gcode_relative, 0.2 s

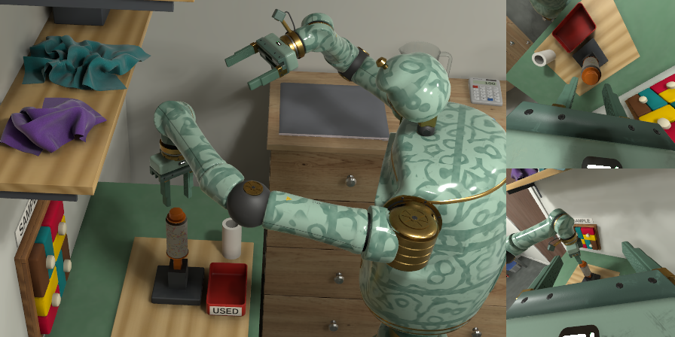R 491 -127 524, 72 63 -30, 66 -75 0, 110. L 582 87 300, 0 1 -100, 63 78 0, 46. Base. Camera 64 1539 1481, 19 -79 -58, -97 -25 3

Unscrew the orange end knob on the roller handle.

T2 G91 G1 X3.7 Y-1.4 Z-19.7 A0.0 B0.0 C0.0 S43.2
